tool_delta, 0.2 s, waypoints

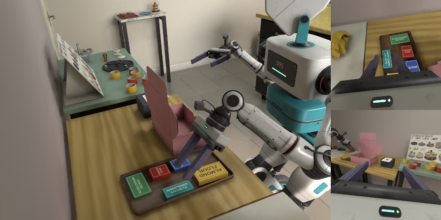R 156 522 1413, -74 7 -66, -66 9 75, 128. L 6 581 652, -62 74 -26, -38 1 92, 54. Base. Camera 673, -4 49 87, 100 8 0

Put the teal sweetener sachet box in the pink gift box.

R500500500 L498500505500500500500 B500500500
